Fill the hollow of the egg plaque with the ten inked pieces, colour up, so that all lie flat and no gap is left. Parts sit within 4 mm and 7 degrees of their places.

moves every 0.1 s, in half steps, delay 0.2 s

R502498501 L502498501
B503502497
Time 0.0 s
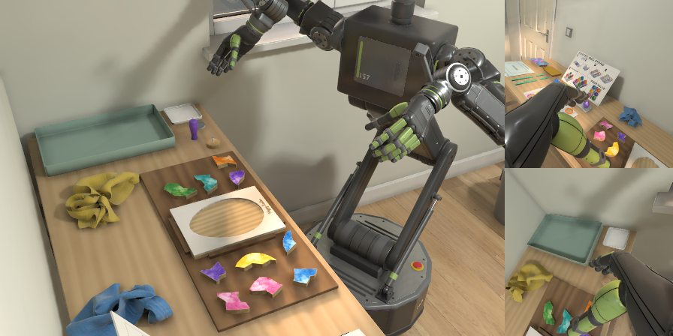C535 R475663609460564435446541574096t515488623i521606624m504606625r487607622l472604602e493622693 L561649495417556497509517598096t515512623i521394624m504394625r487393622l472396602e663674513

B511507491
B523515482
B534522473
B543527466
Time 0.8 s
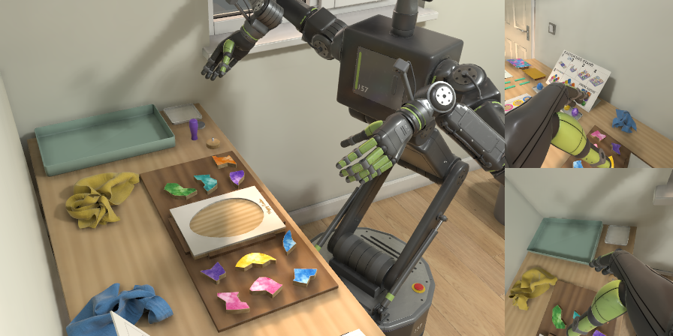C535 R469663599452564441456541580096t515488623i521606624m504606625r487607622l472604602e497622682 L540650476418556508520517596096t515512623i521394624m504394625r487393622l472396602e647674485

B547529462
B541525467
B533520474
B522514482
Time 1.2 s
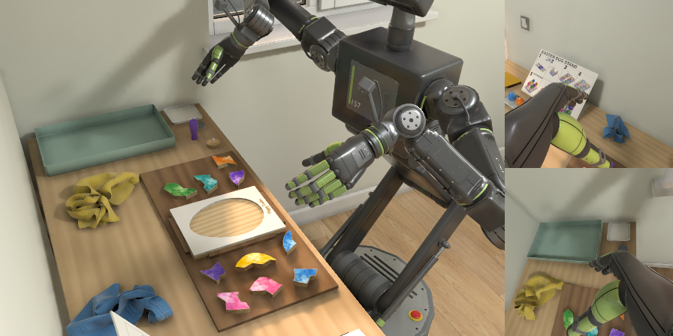C535 R462663590445565447466541585096t515488623i521606624m504606625r487607622l472604602e500622670 L517650459419556518532517593096t515512623i521394624m504394625r487393622l472396602e624674455

B510507491
hold
hold
hold
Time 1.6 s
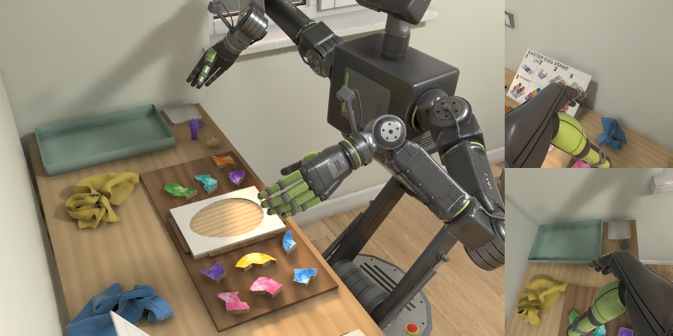C535 R459663588443565450470541586096t515488623i521606624m504606625r487607622l472604602e501623664 L508650454420556522537517591096t515512623i521394624m504394625r487393622l472396602e612674442

hold
hold
hold
hold
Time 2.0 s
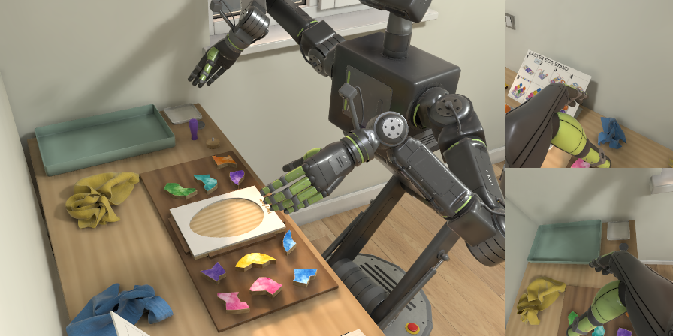C535 R459663589443564449470541586096t515488623i521606624m504606625r487607622l472604602e501622664 L509649455420556521536517592096t515512623i521394624m504394625r487393622l472396602e612674443

hold
hold
Li499500500m500510500r500504501
Li497500500m500534493r500524499l501512505
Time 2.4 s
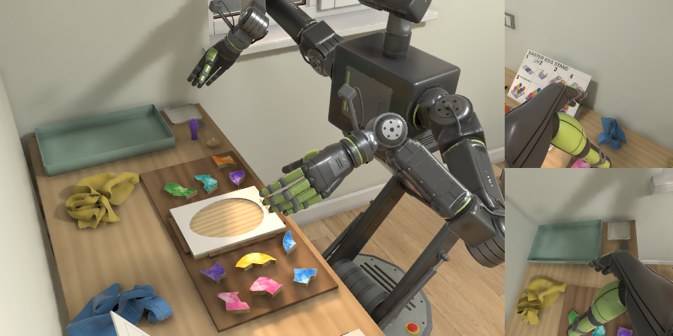C535 R459663588443564449470541586096t515488623i521606624m504606625r487607622l472604602e501622664 L509649455420556521536517592096t515512623i521394624m504394625r487393622l472396602e612674443

Li495500500m501554471r501557481l505543504
Li495500500m502547457r502558455l507562480
Lm502525463r503536451l505548456
Lm501507481r501510469l503520459
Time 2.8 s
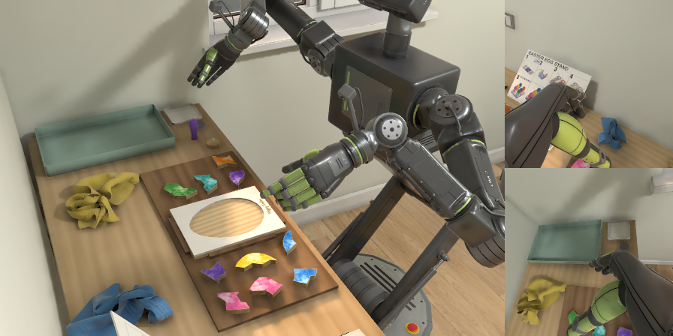C535 R459663588443564449470541586096t515488623i521606624m504606625r487607622l472604602e501622664 L509649455420556521536517592079t515512623i517395624m505442606r488439612l475427609e612674443

Lm500502493r501501490
Lm500501495r500500498l500499492
Lm500500496r500500498
hold
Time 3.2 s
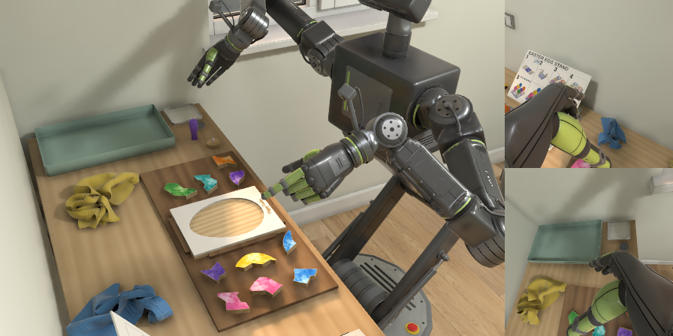C535 R459663588443564449470541586096t515488623i521606624m504606625r487607622l472604602e501622664 L509649455420556521536517592072t515512623i515395624m506456578r490460570l479462563e612674443

Lr500500498
Lr500500498
L501498503502500501500
L495498511508504503500
L491498522515508507500r500499499e497502501
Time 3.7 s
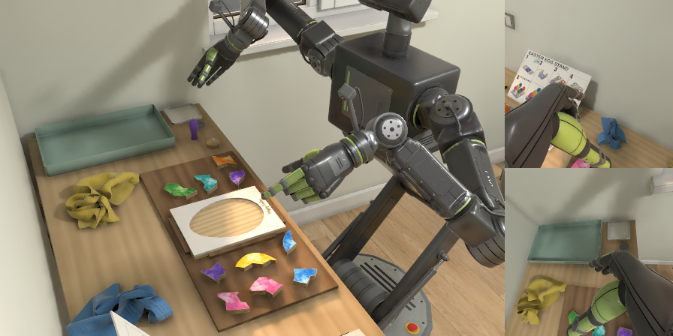C535 R459663588443564449470541586096t515488623i521606624m504606625r487607622l472604602e501622664 L509649455420556521536517592072t515512623i515395624m506456574r490460568l478461560e612674443

L487498532522510509500e500502500
L486498545530514512500e499504502
L484496556539518513500e496508502
L483492565550520515500e493510503
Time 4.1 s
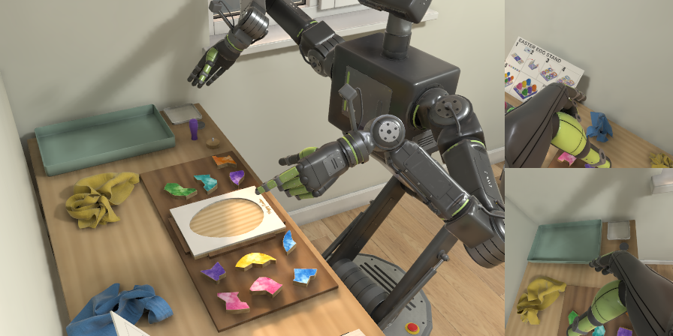C535 R459663588443564449470541586096t515488623i521606624m504606625r487607622l472604602e501622664 L506649461419548533541507591072t515512623i515395624m506456574r490460566l478461560e611674443

L483486572559522516500e493510503
L487480577569526515500e496512502
L492474577579526514500e495512504
L497466576588528510500e492514505
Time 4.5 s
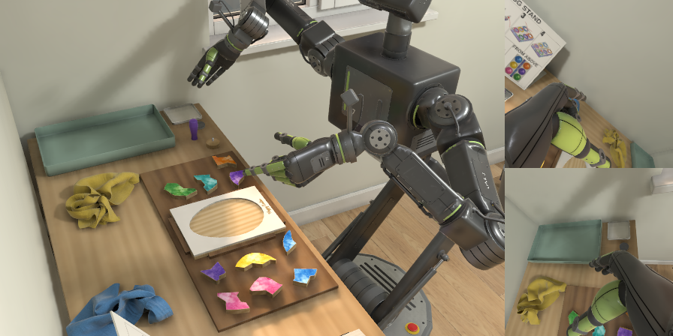C535 R459663588443564449470541586096t515488623i521606624m504606625r487607622l472604602e501622664 L502646477422521560556479580072t515512623i515395624m506456574r490460566l478461560e610676443

L503458570597530507500e492516505
L508452559608532501500e491518506
L511446547615534497500e494520506
L512444529620536493500e493518507
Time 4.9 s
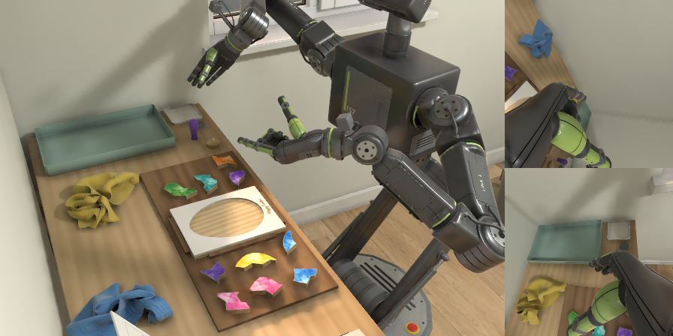C535 R459663588443564449470541586096t515488623i521606624m504606625r487607622l472604602e501622664 L502637493437469571572441537072t515512623i515395624m506456574r490460566l478461560e608679444

L511446509628538488500e493520507
L507450488633538484500e490520508
L502462471635542481500e489522510
L495474455638544480500e488524511
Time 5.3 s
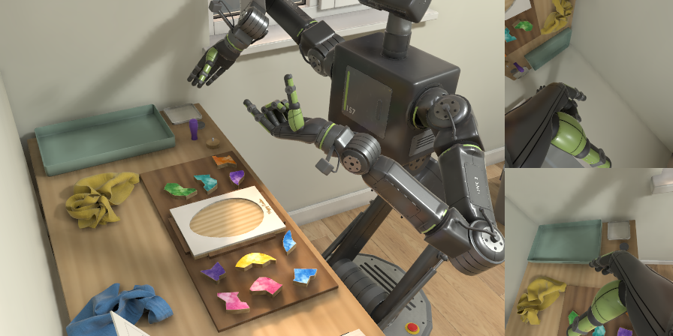C535 R459663588443564449470541586096t515488623i521606624m504606625r487607622l472604602e501622664 L504623496448420532567439456072t515512623i515395624m506456574r490460566l478461560e606683446

L488492440641542478500e490526512
L483512433645544480500e489526514
L477534427644540482500e489524514
L475554427640536484500e492524514
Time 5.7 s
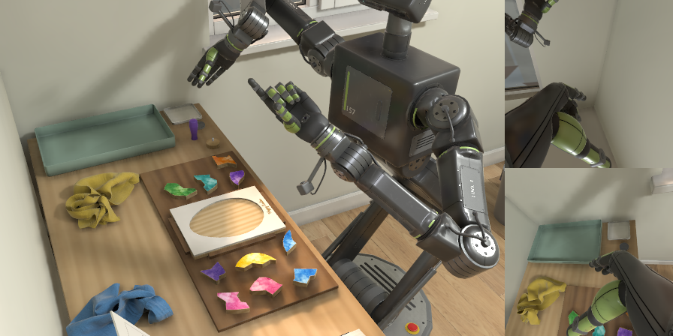C535 R459663588443564449470541586096t515488623i521606624m504606625r487607622l472604602e501622664 L502620483435431467538509408072t515512623i515395624m506456574r490460566l478461560e605687448

L473574431638530487500e492524514
L475590437634522490500e492522514
L479604447630514492500e493520512
L486614458626506491500e493520512
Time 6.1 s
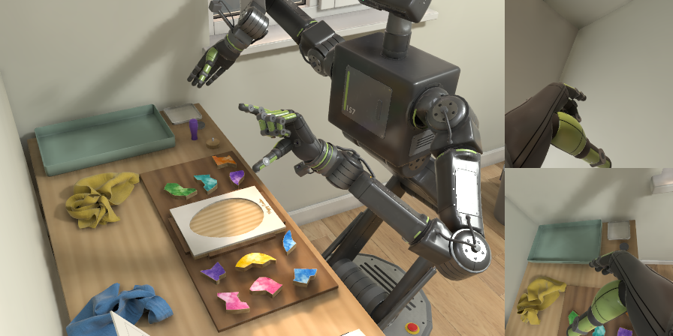C535 R459663588443564449470541586096t515488623i521606624m504606625r487607622l472604602e501622664 L495636466418491444522586454072t515512623i515395624m506456574r490460566l478461560e603693450

L494618468617498493500e493520512
L501622479609492493500e494518513
L507618488598486491500e495516511
L515612498589480490500e494514510
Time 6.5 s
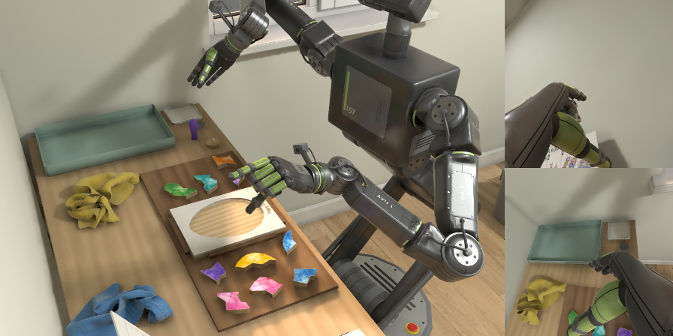C535 R459663588443564449470541586096t515488623i521606624m504606625r487607622l472604602e501622664 L492663458416540463526589538072t515512623i515395624m506456574r490460566l478461560e602697453

L523606505580478489500e494514510
L527596510568476489500e495512508
L528584513558474487500e493510507
L529574514548476488500e495508508
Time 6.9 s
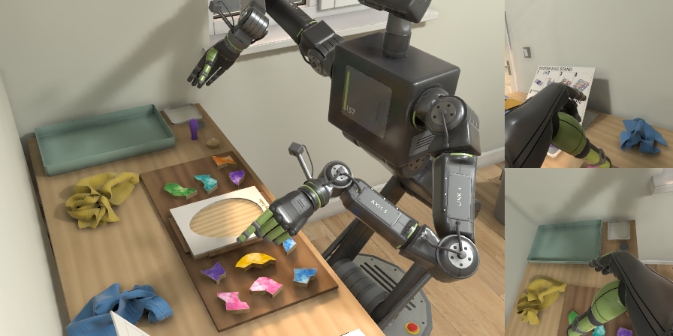C535 R459663588443564449470541586096t515488623i521606624m504606625r487607622l472604602e501622664 L496688459423563486521545587072t515512623i515395624m506456574r490460566l478461560e601700456

L529562514540478489500e497508508
L526548511532482490500e497506505
L521536511524486492500e495504504
L517526506516488493500e498504503
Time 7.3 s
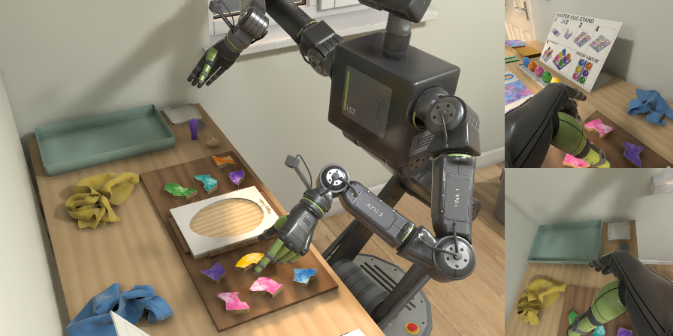C535 R459663588443564449470541586096t515488623i521606624m504606625r487607622l472604602e501622664 L502704463430571497507511599072t515512623i515395624m506456574r490460566l478461560e601703457

L511514505508492495500e496502502
L506504501504498498500
hold
hold
